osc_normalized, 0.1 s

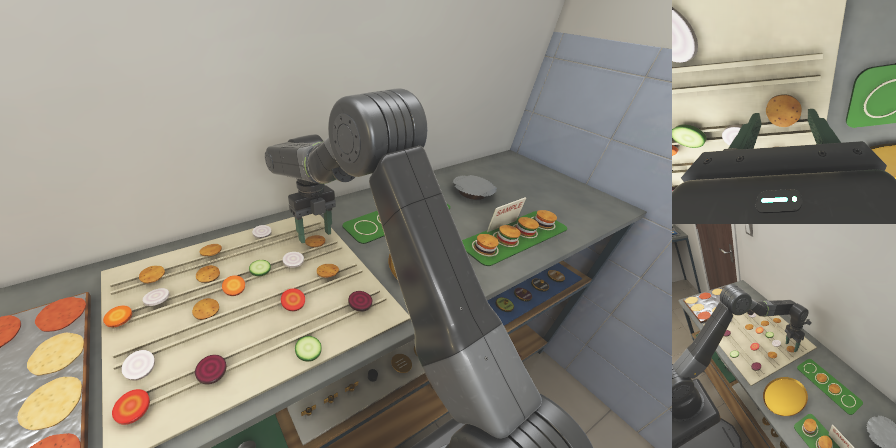R 676 -40 41, -15 -1 -99, 0 -100 1, 67. Base. Camera 46 276 601, 69 -41 -60, -49 -87 3

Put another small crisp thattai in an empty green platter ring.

[-0.001, 0.000, -0.020, 0.005, 0.003, 0.000, -0.17, 0.000, 0.000, 0.000]
